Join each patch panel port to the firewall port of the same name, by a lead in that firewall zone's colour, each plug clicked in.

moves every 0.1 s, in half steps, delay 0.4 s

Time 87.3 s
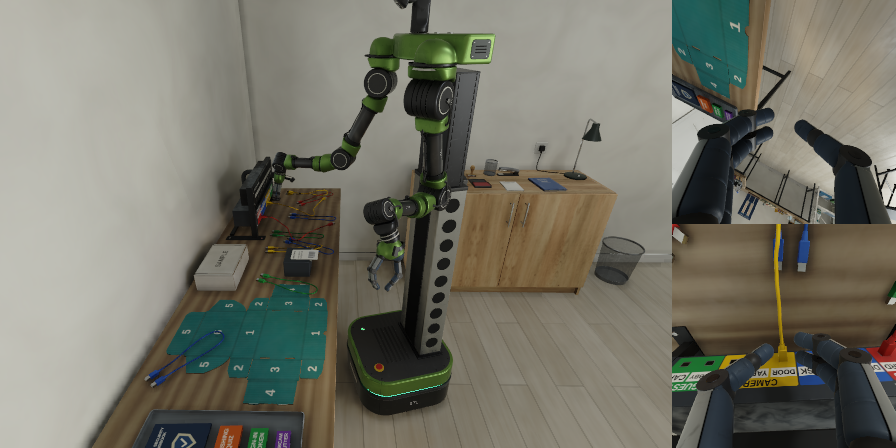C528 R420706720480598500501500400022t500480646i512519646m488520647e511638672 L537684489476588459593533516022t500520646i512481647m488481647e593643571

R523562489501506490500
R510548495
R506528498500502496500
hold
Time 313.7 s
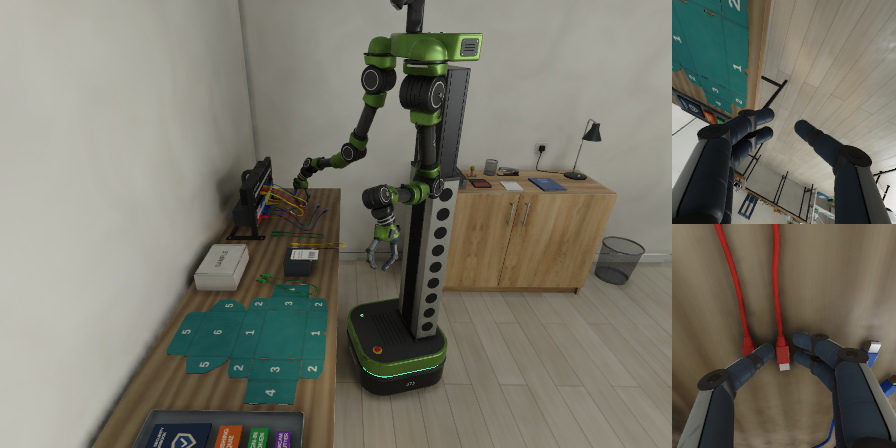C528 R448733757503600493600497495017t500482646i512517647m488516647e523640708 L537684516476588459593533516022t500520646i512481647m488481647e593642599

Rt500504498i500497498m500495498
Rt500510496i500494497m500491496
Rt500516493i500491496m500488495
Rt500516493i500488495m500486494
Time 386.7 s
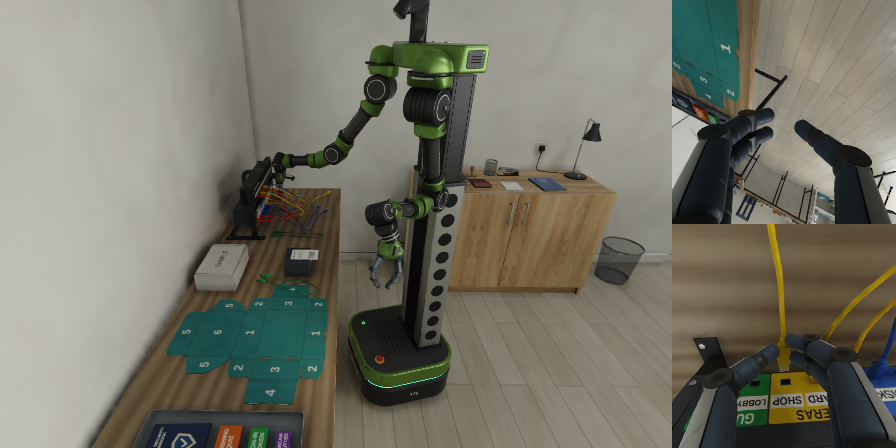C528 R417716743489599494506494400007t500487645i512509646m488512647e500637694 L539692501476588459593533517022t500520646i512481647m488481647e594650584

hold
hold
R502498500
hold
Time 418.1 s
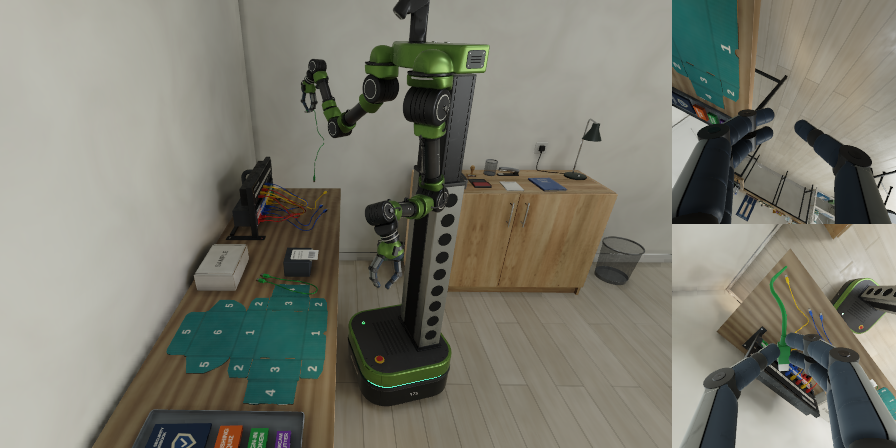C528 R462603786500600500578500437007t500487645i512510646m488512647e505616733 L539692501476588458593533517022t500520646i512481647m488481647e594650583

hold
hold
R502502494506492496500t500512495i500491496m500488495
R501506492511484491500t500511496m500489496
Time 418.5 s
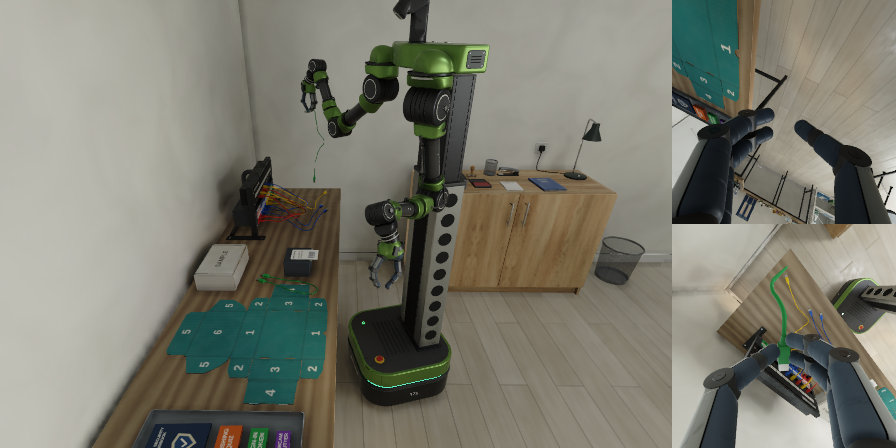C528 R462603786500600500578500437007t500487645i512510646m488512647e505616733 L539692501476588458593533517022t500520646i512481647m488481647e594650583

R497512486517472485500t500510496i500492497m500490496
R495514484521462479500i500493497
R495520480528454476500t500509496
R495522480532448474500t500509497m500491497
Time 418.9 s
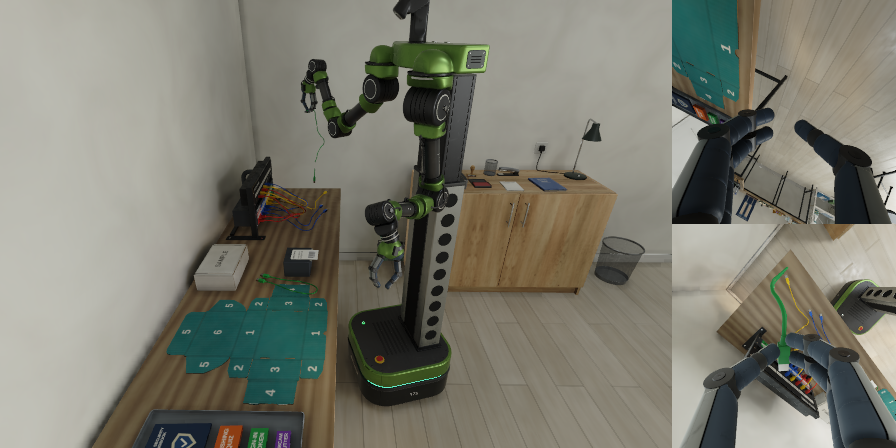C528 R462603786500600501579500439007t500487645i512510646m488512647e505616733 L539692501476588458593533517022t500520646i512481647m488481647e594650583

R496524478534444472500
R496526478534442472500
R496526478534442472500t500509497
R496526478534442472500i500494498
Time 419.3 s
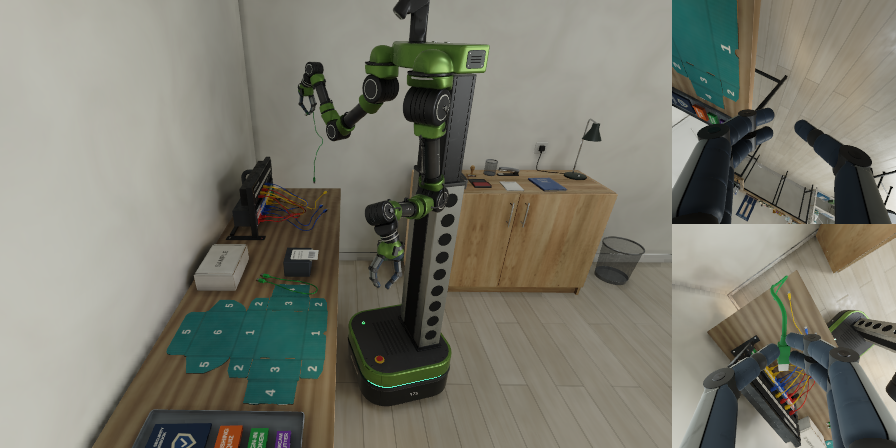C528 R461606784510598514590497456007t500487645i512511646m488512647e504619729 L539692501476588458593533517022t500520646i512481647m488481647e594650583

R496526478534442472500
R496528476534442472500
R498528478532442472500
R498528478532440470500
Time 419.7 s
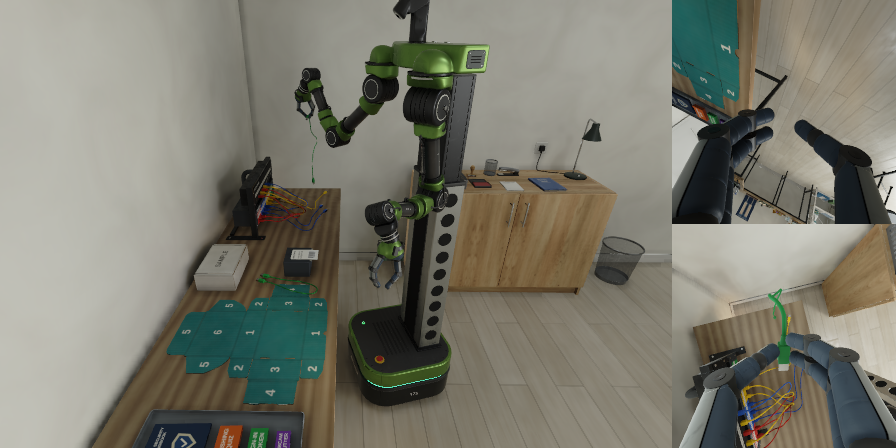C528 R460610781516591537598488485007t500487645i512511646m488512647e503625721 L539692501476588458593533517022t500520646i512481647m488481647e594650583

R498526478532440470500
R498526478532440472500
R499526480532440472500
R499528480532440474500
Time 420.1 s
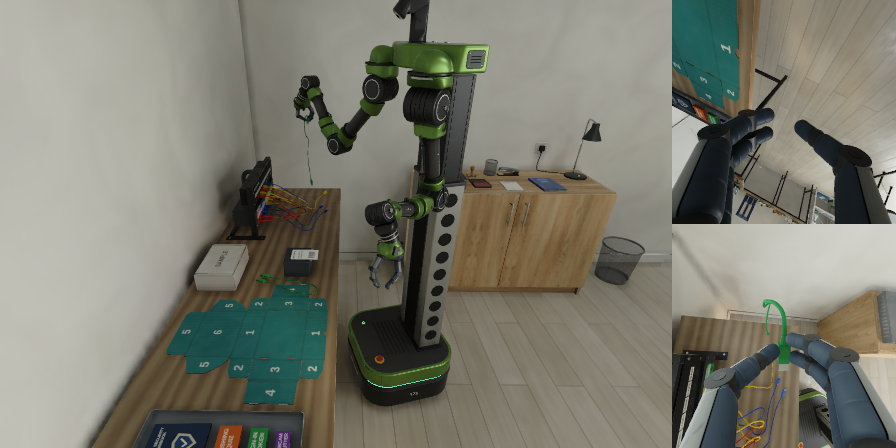C528 R459614778514580558595473513007t500487645i512511647m488512647e505632713 L539692501476588459593533517022t500520646i512481647m488481647e594650584

R499528480532440474500
R499528480532440474500
R499528480534440476500
R499526480534438476500
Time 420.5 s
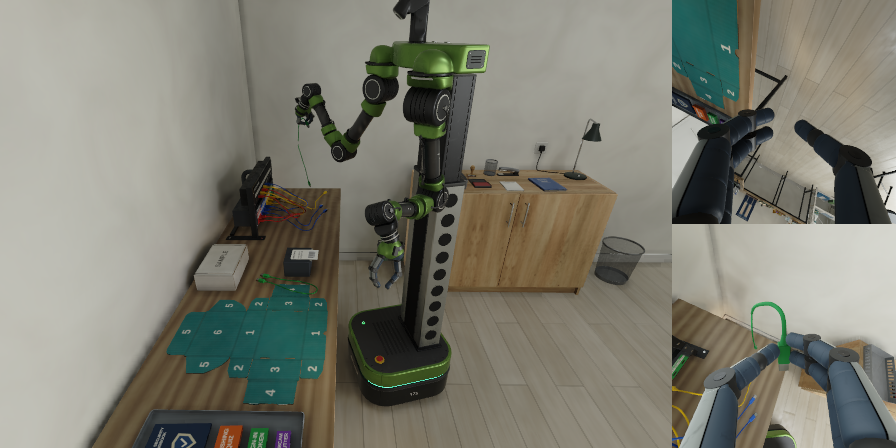C528 R458619776504567574581454537007t500487645i512511647m488512647e510639705 L539692501476588458593533517022t500520646i512481647m488481647e594650584

R501526482532438476500
R501526482532438476500
R499526484532438476500
R497526484532438476500
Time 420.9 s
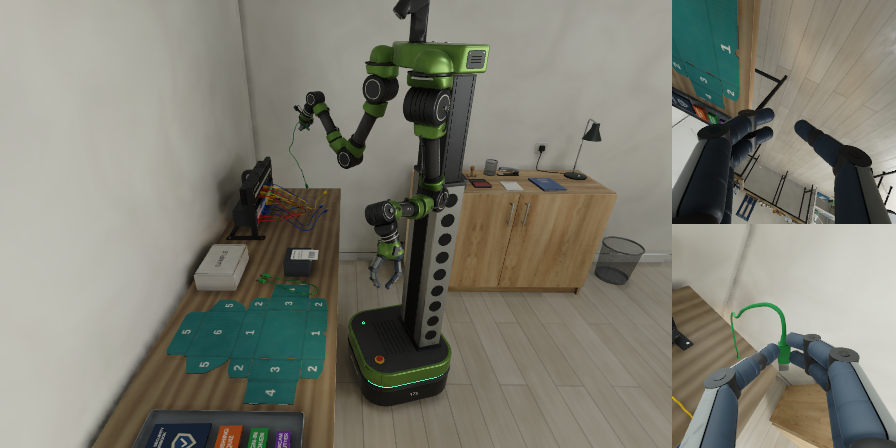C528 R457623773486553584559436550007t500487645i512511647m488512647e518645698 L539692501476588459593533517022t500520646i512481647m488481647e594650583

R495526486534438476500
R495526486532438478500
R493526485532438478500
R491522487532438478500
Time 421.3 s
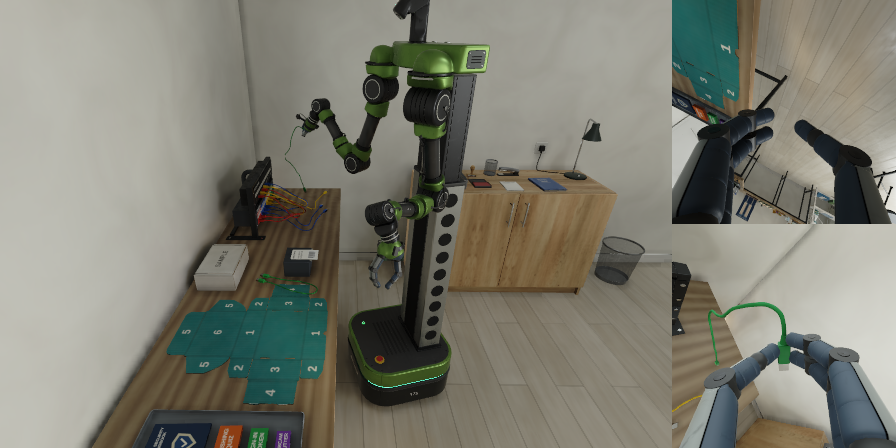C528 R456627770463542583531421553007t500487645i512511647m488512647e526649691 L539692501476588459593533517022t500520646i512481647m488481647e594650583

R489524489532436478500
R489522489532436478500
R489524491532436478500
R489524489532438478500
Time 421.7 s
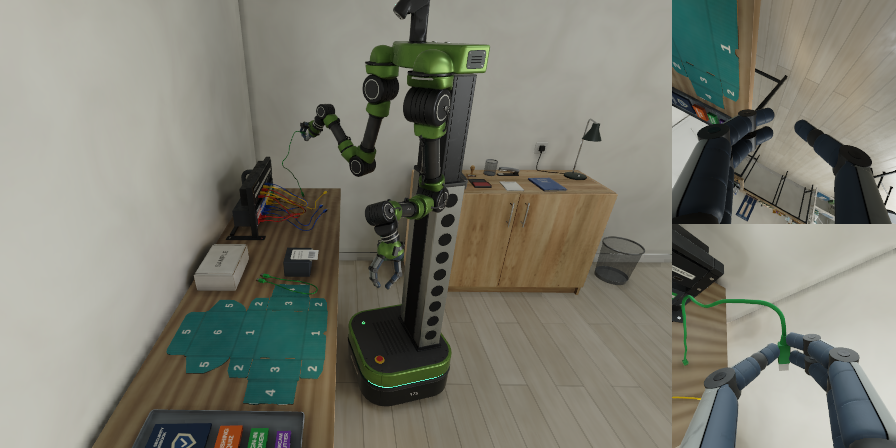C528 R454632768441534573503410544007t500487645i512511647m488512647e533651687 L539692501476588459593533517022t500520646i512481647m488481647e594650583

R489522489531438480500
R489522491531436480500
R487522491531436480500
R487522491531436480500
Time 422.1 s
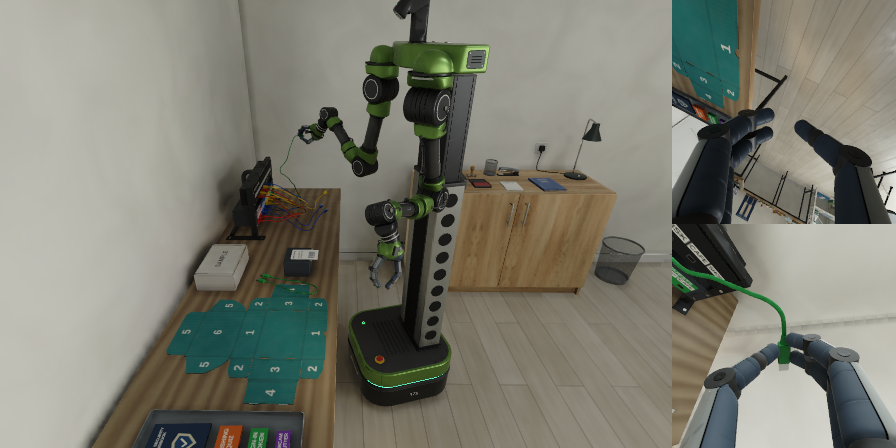C528 R451635766422531555480405525007t500487645i512511647m488512647e536652686 L539692501476588459593533517022t500520646i512481647m488481647e594650583

R487520491529436480500
R487520491529436480500
R487522491529436480500
R485522491531436480500
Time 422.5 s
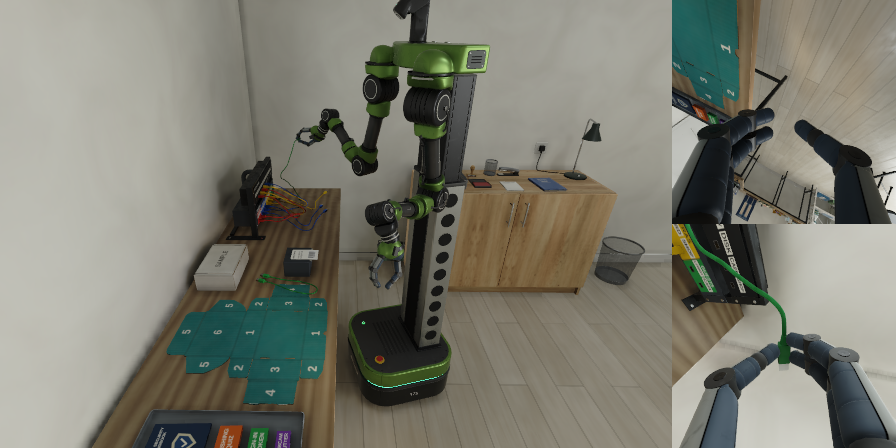C528 R449639764411533531465406498007t500487645i512511647m488512647e535651688 L539692501476588459593533517022t500520646i512481647m488481647e594650583

R485520491531436482500
R485520489529436482500
R483518489529434482500
R483520489529434482500
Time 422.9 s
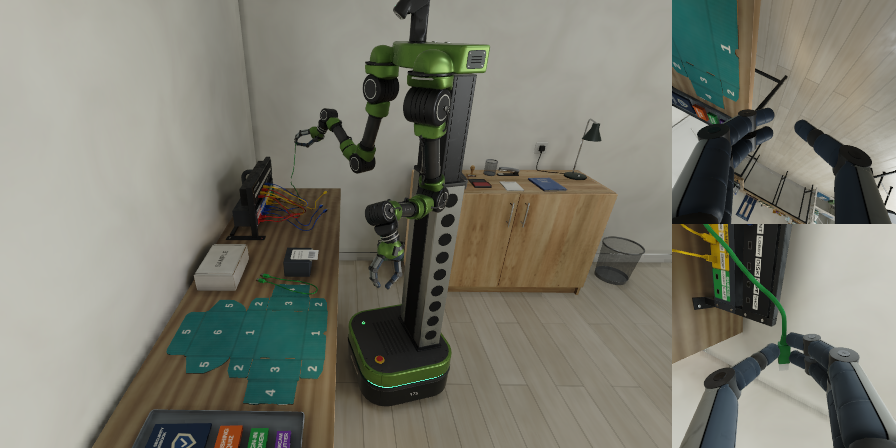C528 R446643762409540504461413470007t500487645i512511647m488512647e533650693 L539692501476588459593533517022t500520646i512481647m488481647e594650583

R483518491529434482500
R483520489529436484500
R483518489529436484500
R483520487529436484500
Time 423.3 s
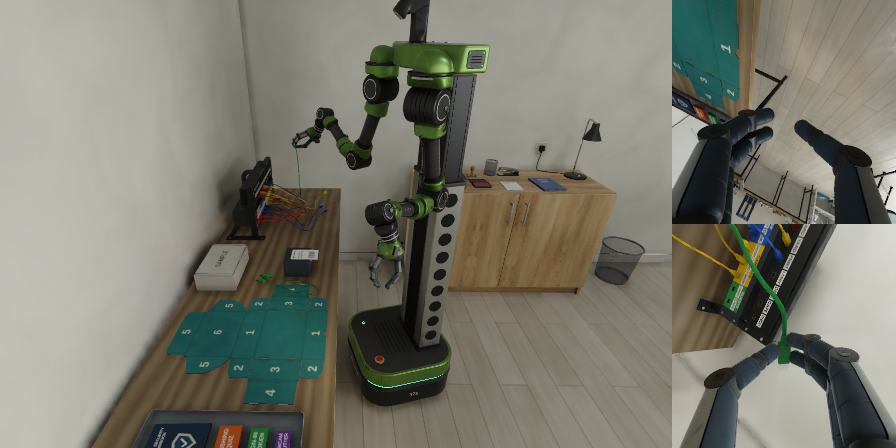C528 R443647760416550480468424443007t500487645i512511647m488512647e529647699 L539692501476588459593533517022t500520646i512481647m488481647e594650583

R481518489529434484500
R481518487529434484500
R481518487529434484500
R481518487529434484500
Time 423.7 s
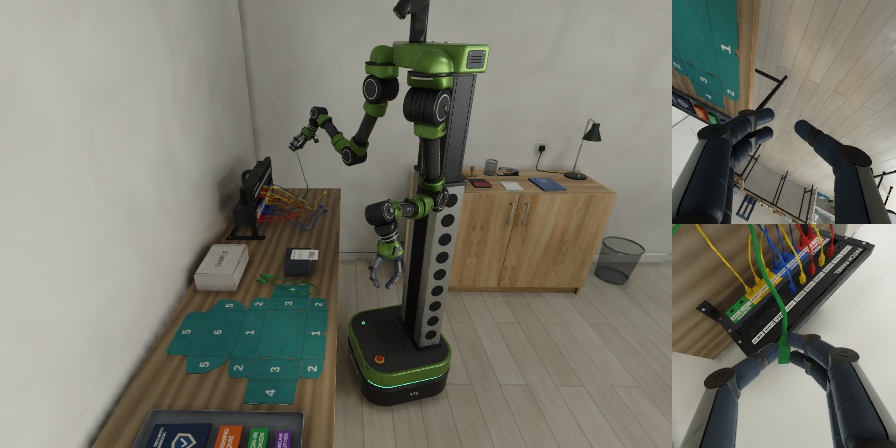C528 R440651758432562461486437424007t500487645i512511647m488512647e523644705 L539692501476588459593533517022t500520646i512481647m488481647e594650583

R483520487529434486500
R481522485529434486500
R479528485529436484500
R475542482529442480500
